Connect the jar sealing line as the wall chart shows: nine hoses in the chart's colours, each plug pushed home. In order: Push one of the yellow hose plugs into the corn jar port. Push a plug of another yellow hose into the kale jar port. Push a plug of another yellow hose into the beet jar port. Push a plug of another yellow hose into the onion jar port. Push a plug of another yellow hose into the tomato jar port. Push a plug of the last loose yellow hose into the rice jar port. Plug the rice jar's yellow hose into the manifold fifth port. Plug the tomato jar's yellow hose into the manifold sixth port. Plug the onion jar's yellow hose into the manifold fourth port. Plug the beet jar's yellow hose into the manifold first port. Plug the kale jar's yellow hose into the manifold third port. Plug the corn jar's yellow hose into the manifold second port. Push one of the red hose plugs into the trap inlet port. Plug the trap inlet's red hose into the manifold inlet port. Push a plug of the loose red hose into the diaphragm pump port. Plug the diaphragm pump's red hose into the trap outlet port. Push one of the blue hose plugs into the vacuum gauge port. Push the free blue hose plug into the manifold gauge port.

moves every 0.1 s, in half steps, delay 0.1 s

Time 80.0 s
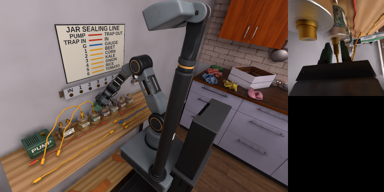C532 R427659449442572460557500418025e501563431

R537494515
R551496506505500492500
R549504486515498483500
R538510473522496474500
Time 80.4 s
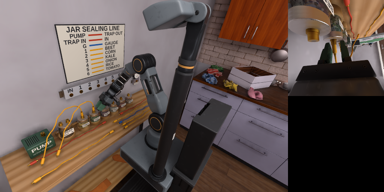C532 R435658451445575463557500418025e505560430

R528512474526496472500
R522512478527496470500
R522510478525494470500
R520508478526494472500
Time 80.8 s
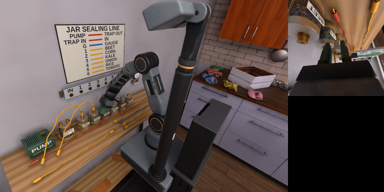C532 R442661445464590477560503420025e508556422

R520508478526496472500
R518508478525496470500
R518508478525496470500
R518508478526496472500
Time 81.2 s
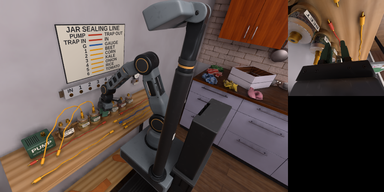C532 R446662440485599494564505423025e508554416

R518508478526496472500
R518506478527496470500
R516506479527496470500
R518506478526496472500
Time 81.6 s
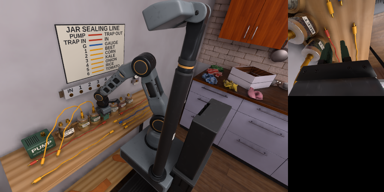C532 R450664436507599513568505427025e505555411

R518506478526496472500
R518506478525496470500
R518506478525496470500
R518506478526496472500
